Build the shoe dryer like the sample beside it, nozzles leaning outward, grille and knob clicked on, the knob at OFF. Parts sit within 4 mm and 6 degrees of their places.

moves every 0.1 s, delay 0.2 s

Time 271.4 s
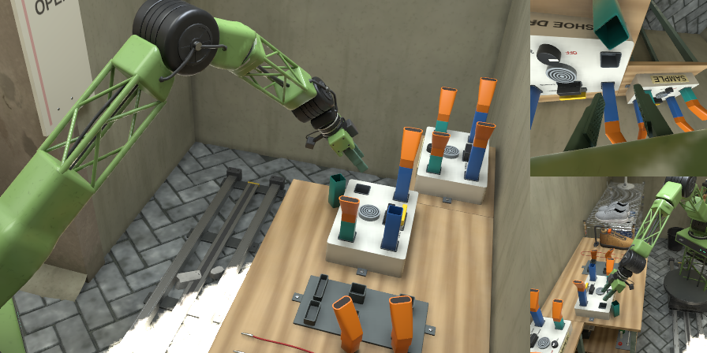C536 R564730578559581503494500600048e457612513

R486505503498493517500
R485506503498492518500
R483507502496491520500
R478507502494489525500
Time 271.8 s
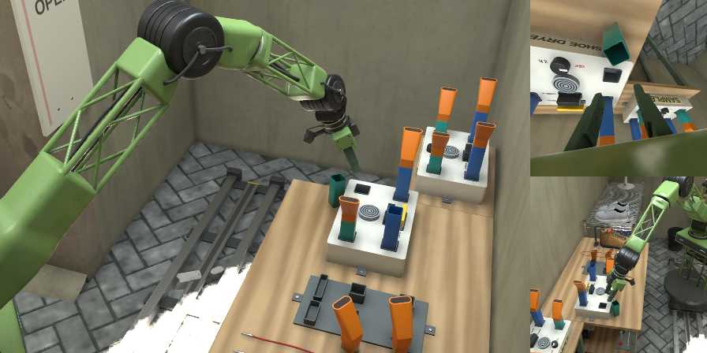C536 R558732579539592506483501599048e459612511

R479506503494489524500
R485504502495492517500
R490502501497496510500
R495501500498498505500
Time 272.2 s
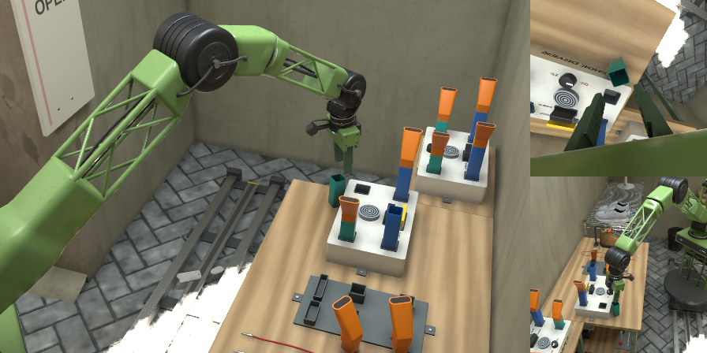C536 R550734580507600502468500595048e465620512

R499501499499499502500
hold
hold
hold
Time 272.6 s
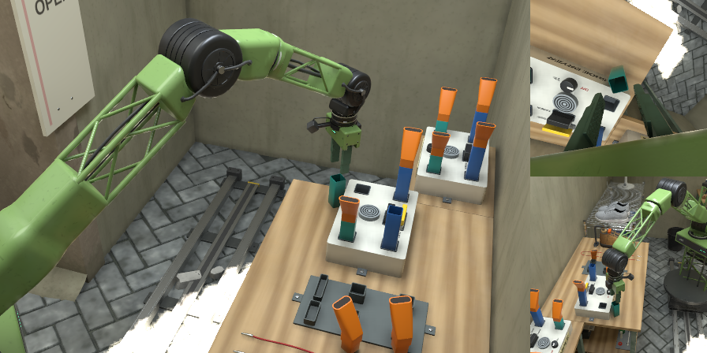C536 R548735580500600500465500594048e467623513

R500510500500498500500
R500521500500497500500
R500528500500497500500
R500527500500497500500
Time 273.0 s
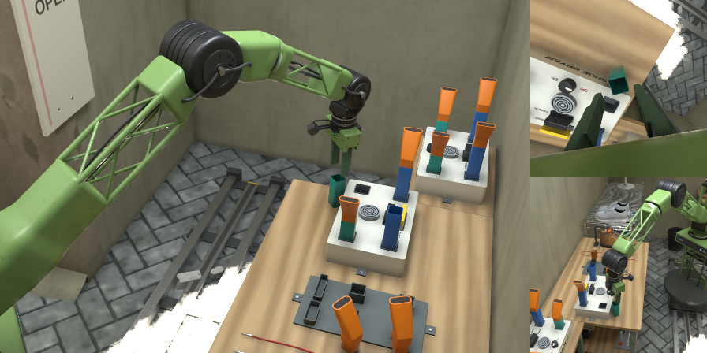C536 R548738580500600500464500593048e468624513

R500522500
R500516500
R500507499
hold
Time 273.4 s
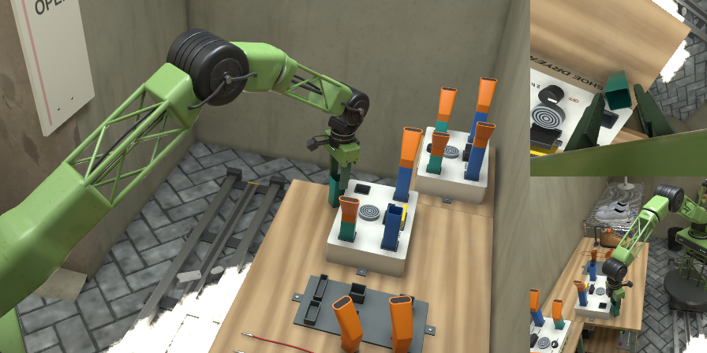C536 R548748580500600500461500592048e470629515

R500500500
hold
R500500500500500500474
hold
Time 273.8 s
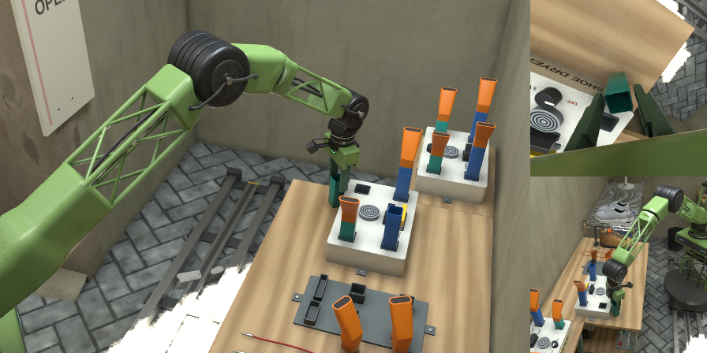C536 R548750580500600500461500592048e471630516

hold
hold
hold
hold
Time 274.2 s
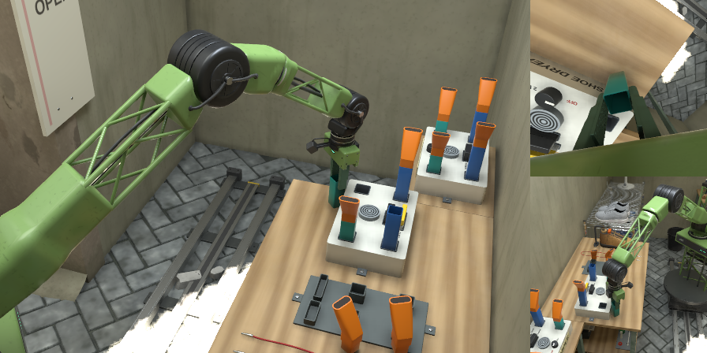C536 R548749580500600500461500592033e470630516

R500497500
R500486500
R500471500
R500456500500501500500
